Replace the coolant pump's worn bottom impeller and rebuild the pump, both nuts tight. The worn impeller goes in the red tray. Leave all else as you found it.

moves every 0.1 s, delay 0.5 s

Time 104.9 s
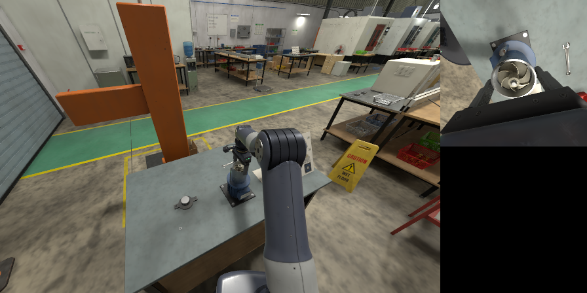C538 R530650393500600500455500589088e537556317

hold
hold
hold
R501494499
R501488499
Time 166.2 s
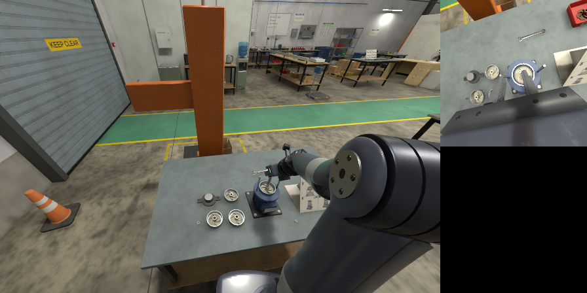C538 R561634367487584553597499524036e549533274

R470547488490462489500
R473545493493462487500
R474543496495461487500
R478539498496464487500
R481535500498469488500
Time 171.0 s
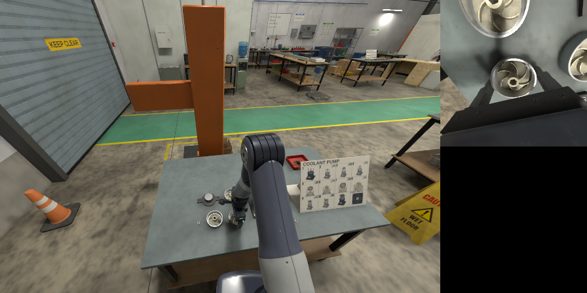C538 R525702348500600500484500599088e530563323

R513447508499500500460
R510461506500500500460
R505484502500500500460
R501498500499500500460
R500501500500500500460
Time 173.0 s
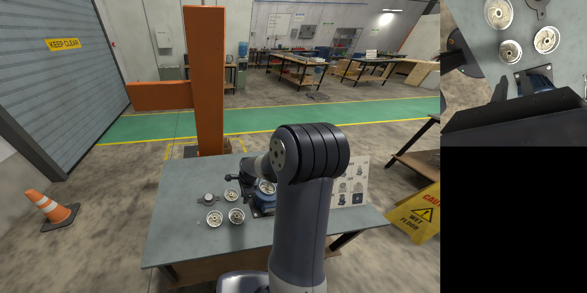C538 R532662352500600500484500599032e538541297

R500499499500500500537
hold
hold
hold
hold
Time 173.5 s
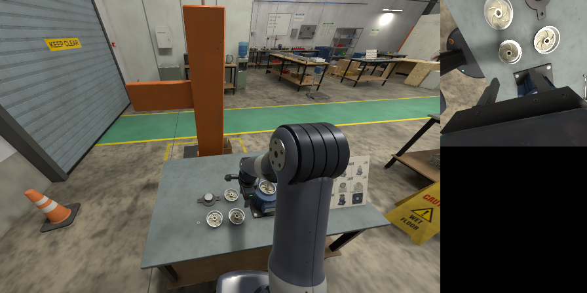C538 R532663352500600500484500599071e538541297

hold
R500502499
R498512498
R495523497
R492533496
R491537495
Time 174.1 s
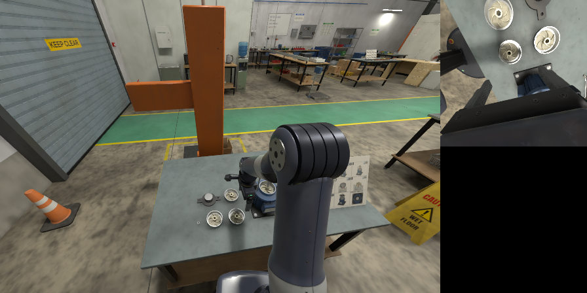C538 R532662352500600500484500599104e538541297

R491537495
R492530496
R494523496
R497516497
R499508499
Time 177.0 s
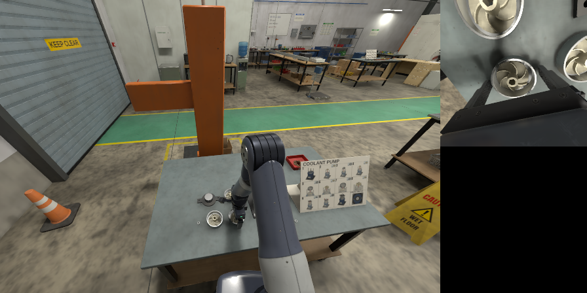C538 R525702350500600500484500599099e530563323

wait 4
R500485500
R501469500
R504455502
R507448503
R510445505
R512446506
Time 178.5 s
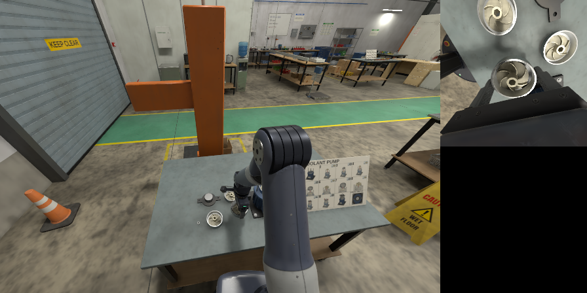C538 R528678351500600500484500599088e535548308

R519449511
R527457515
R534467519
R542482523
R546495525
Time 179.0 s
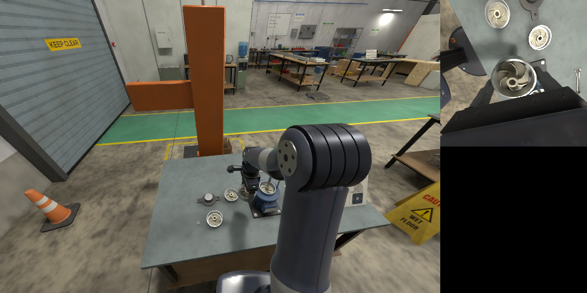C538 R535649355500600500484500599088e540538290

R543503523
R535508518501500500500
R522513511
R509515504
R501510500
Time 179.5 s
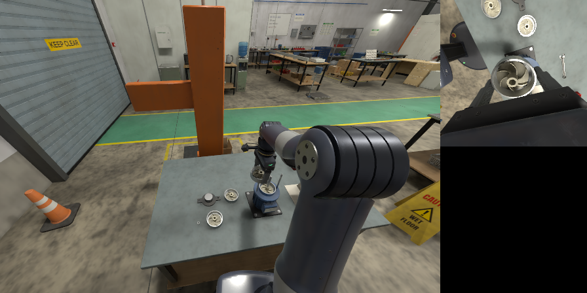C538 R551629364500600499484501599088e545537288

hold
hold
hold
hold
hold
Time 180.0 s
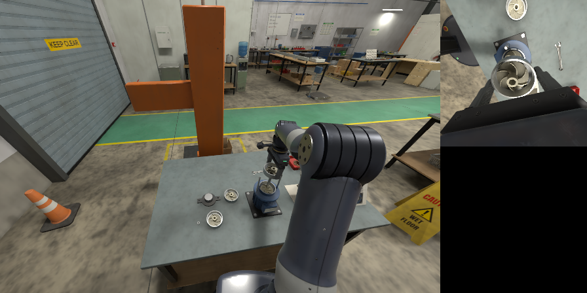C538 R567633373500600500484500599088e551542297

R501504500
R501509500
R501511500
R500510500
R500510499
R500510499
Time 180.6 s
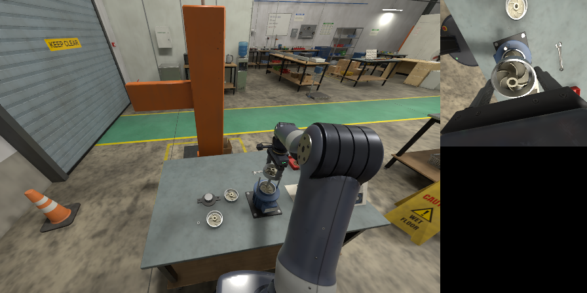C538 R567636373500600500484500599088e552542298

R500512498
R500516498
R500518498
R501519498
R501520498
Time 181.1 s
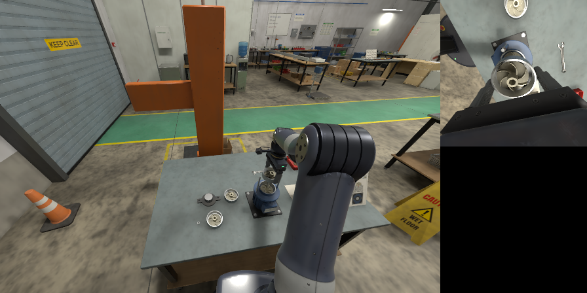C538 R567642373500600500484500599088e552543300

R500520498
R500519498
R500517498
R500509498
hold
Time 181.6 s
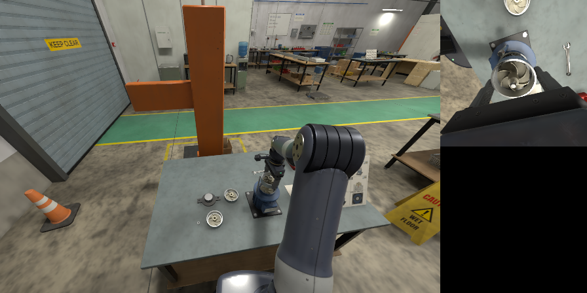C538 R567652373500600500484500599088e553546304

hold
hold
hold
R500500500
R500501501
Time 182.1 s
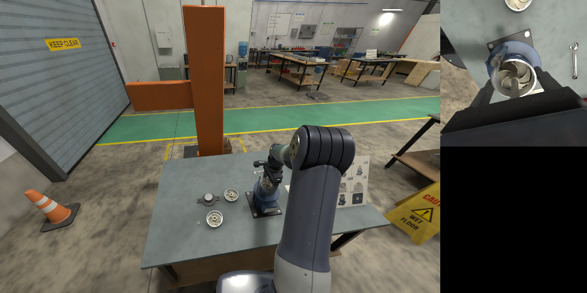C538 R567662373500600500484500599088e554549309

R500502500
R500502499
hold
hold
R500500499500500500516
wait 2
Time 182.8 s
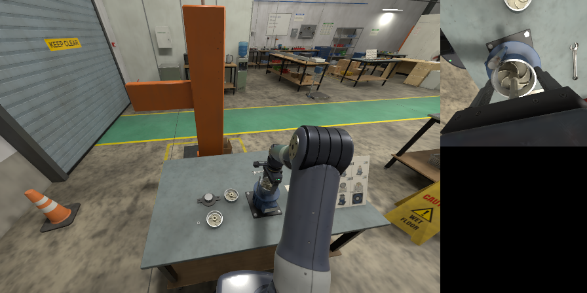C538 R567663373500600500484500599088e554550310

R501499499
hold
hold
hold
R500485500
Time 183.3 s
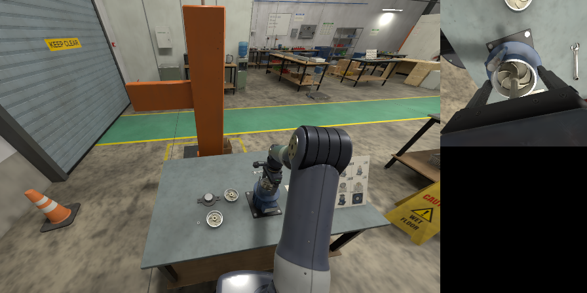C538 R567663373500600500484501599104e554550310

R497472499
R482472496
R466480493
R455493492
R450504492
R450513496
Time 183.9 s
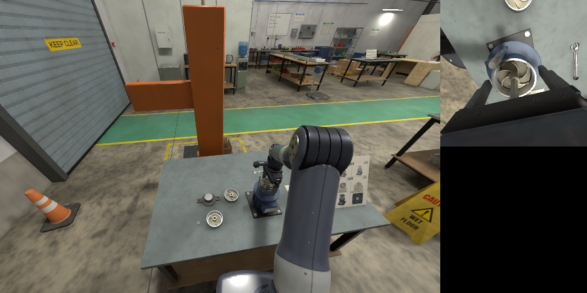C538 R567661373500600500484500599104e554549309

R452520501
R458528506
R464533510
R471538514
R476542517
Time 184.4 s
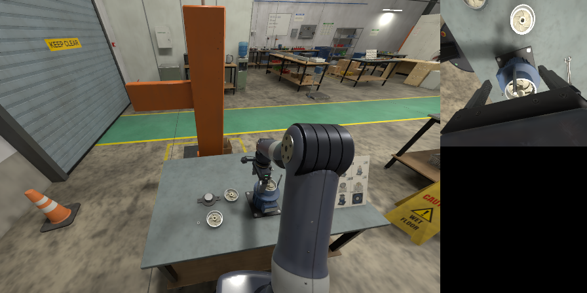C538 R551653371500600500484500599104e545544303

R484539518
R490534516
R494526512
R496518509
R499509504
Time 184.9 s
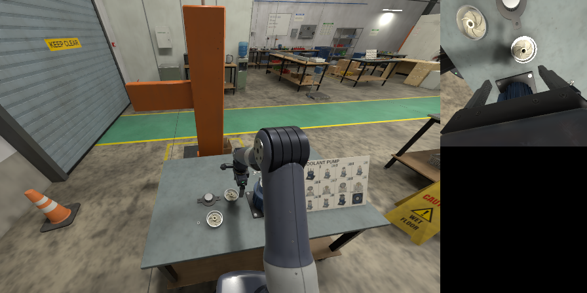C538 R526669375501600499484501599104e534553314

R500502501
hold
hold
hold
R501510499
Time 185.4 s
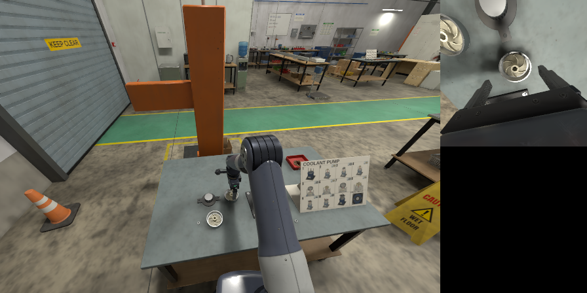C538 R520686382500600499484501599104e530567326

R501521499
R501525499
R501522499
R501516499
R501510499
R501506499
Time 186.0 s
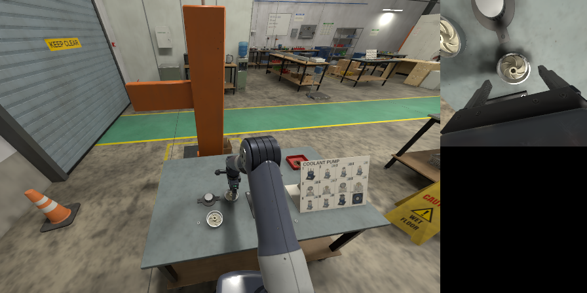C538 R520689383500600500484500599104e530568327

R500504499
R500502499
hold
hold
hold
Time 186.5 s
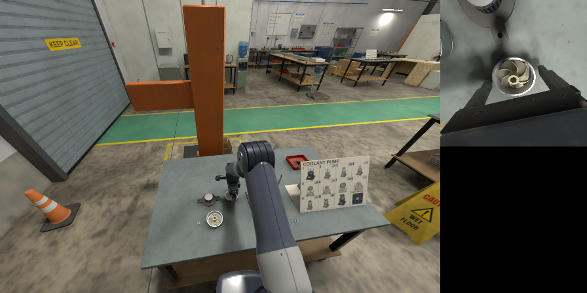C538 R520700383500600500484500599104e529575332

hold
R501499499500500500460
R501499499500500500460
R500499499500500500460
R500499499500500500460
R500499499500500500490
R501499499500500500490
R501499499500500500490
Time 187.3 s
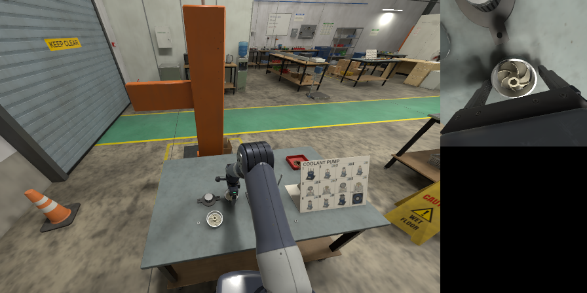C538 R520702383500600500484500599104e529576332

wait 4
R500484499
R501468499
R504454499
R508447498
R512444497
R514446497
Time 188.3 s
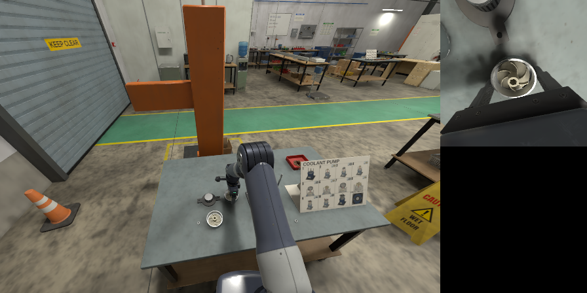C538 R520702383500600500484500599088e529576332

R515446497
R515446497
R516446496
R517446496
R518447496
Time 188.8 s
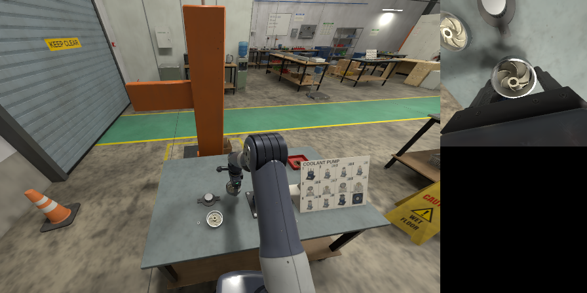C538 R523678382500600500484500599088e532561322

R522449496
R530457493
R539468491
R547483490
R552494488
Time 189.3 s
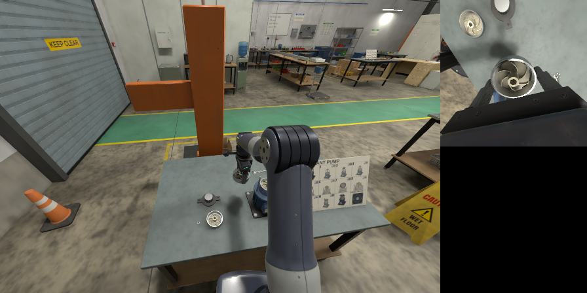C538 R531651381500600500484501599088e538548308

R549503488
R539507491501500500500
R524512494
R509515497
R502511498
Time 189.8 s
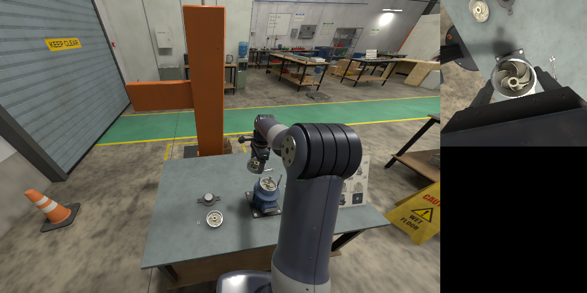C538 R550629377500600500484500599088e545541298

hold
R500498499
hold
hold
hold
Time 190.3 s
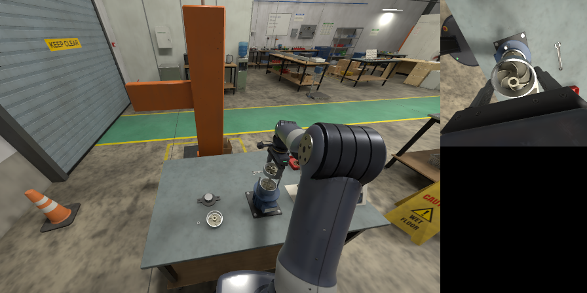C538 R567634373500600500484500599088e551542297

hold
R500504499
R500509499
R501511499
R501510499
R500510499
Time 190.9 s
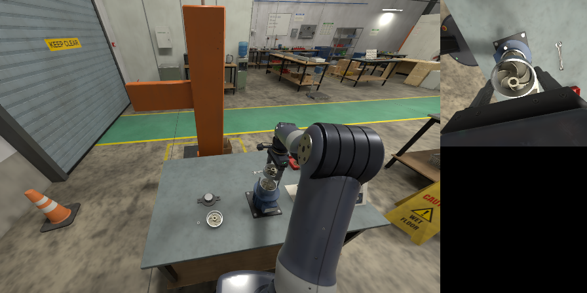C538 R567635373500600500484500599088e552542298

R500510499
R500512499
R500515499
R500518499
R500518499
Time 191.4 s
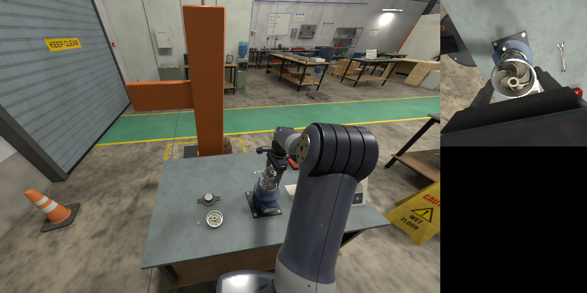C538 R567640373500600500484500599088e552543300

R501516499
R501514499
R500510499
R500506498
hold
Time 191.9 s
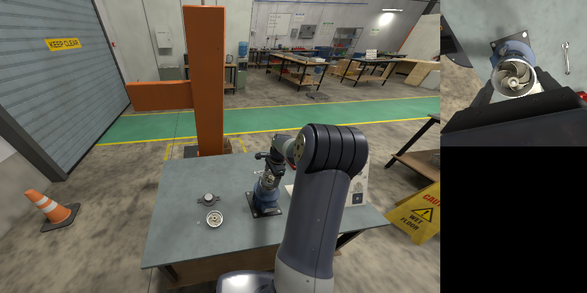C538 R567650373500600500484500599088e553545303

R500500499
hold
R500500499
R500501499500500500516
R500500499
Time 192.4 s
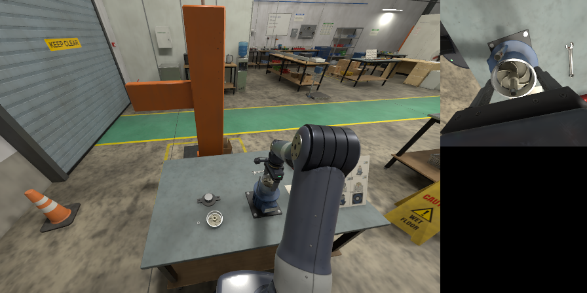C538 R567657373500600500484500599088e553548307

hold
hold
hold
hold
R500484499
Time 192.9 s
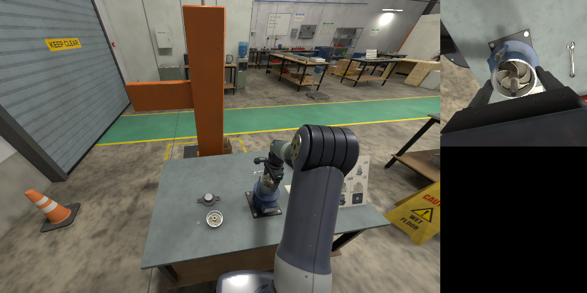C538 R567657373500600499484501599093e553548307

R497472498
R481479492
R464496486
R454510482
R453519481
R452523481
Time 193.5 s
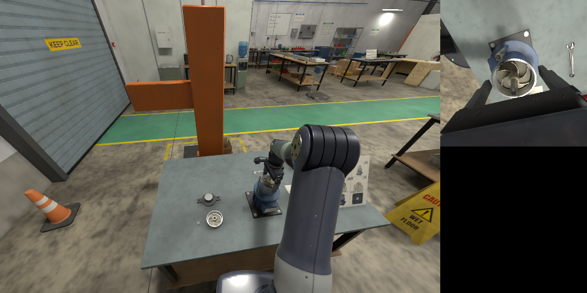C538 R567656373500600499484501599104e553547306

R453524481
R454525482
R455526482
R455527482
R456528482
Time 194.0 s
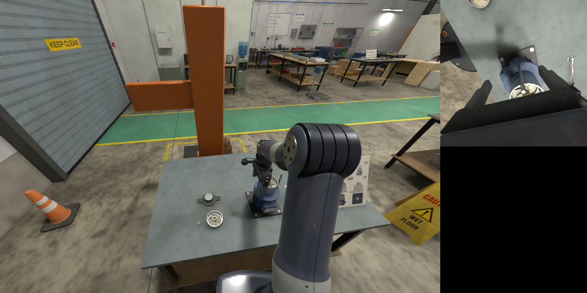C538 R548654366501600500484500599104e545543300

R456529483
R458529483
R462527485
R467524486
R475518490
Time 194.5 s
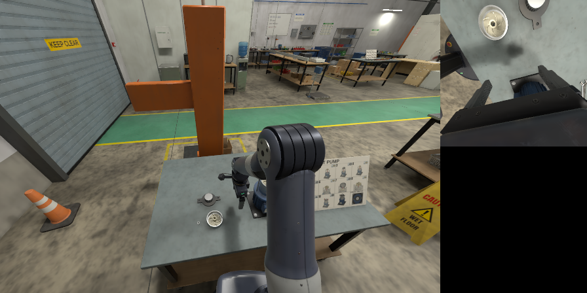C538 R523668357501600500484501599104e533545303

R483513493
R491507496
hold
hold
hold
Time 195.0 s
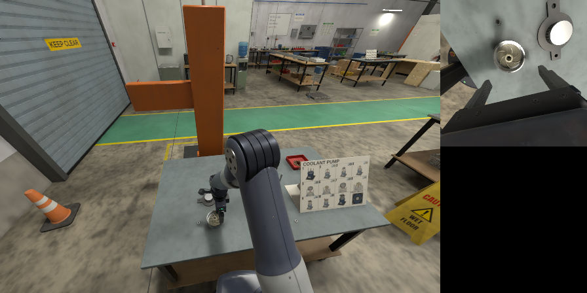C538 R500684348501600500484501599104e518553309

hold
R501502500500488500500
R500505500500475500500
R500507499500465501500
R501508499500458501500
R501509499500456500500
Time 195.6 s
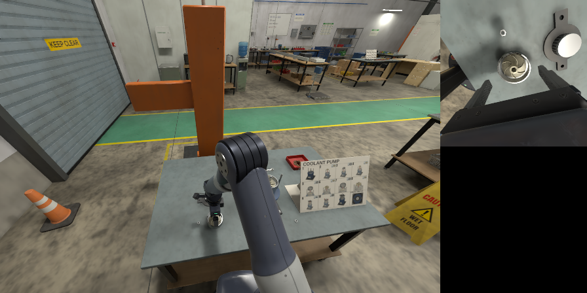C538 R495688346500600500484500599104e514555310

R501509500501459500500
R501513500500466500500
R501517499500477500500
R500516499500488500500
R501513499
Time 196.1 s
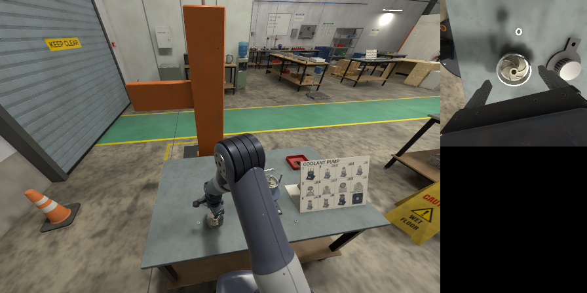C538 R495691346500600500438500579104e513558312

R501509499
R501505500
R500502500
hold
hold
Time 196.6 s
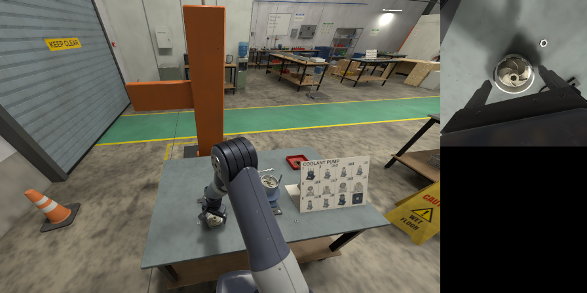C538 R495698346500600500407500536104e511563316

hold
hold
R501499499500500500460
R501499499500500500460
R501499499500500500460
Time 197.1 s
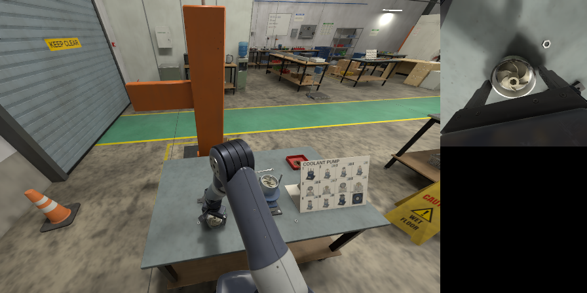C538 R495702347500600500407500536104e510565318

R501499500500500501460
R501500500500500501490
R501500500501500500490
R501500499500500500490
hold
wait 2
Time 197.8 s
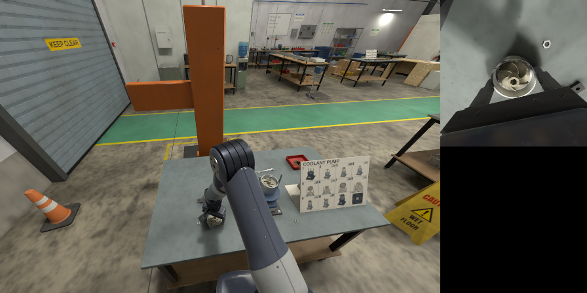C538 R495702347500600500407500536087e510565318

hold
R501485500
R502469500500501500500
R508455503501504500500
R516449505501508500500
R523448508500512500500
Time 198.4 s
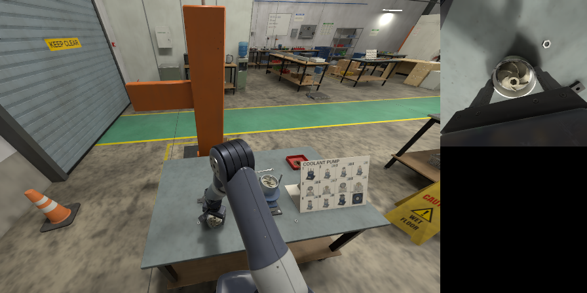C538 R495702347500600500407500536087e510565318

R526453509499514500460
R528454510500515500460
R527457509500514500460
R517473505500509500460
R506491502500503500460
